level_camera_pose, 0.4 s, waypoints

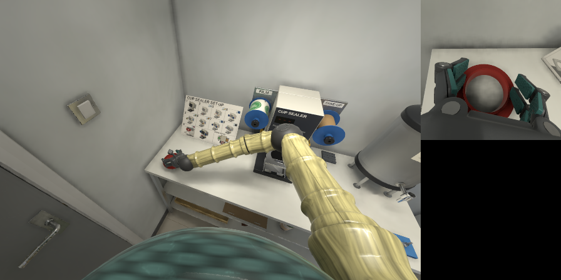R -251 794 616, -56 57 60, 73 0 68, 93. Base. Camera 840, 0 72 70, 100 0 0
R437698404444557560573500568093 B500500500

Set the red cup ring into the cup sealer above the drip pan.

R438696404445557560574500567083
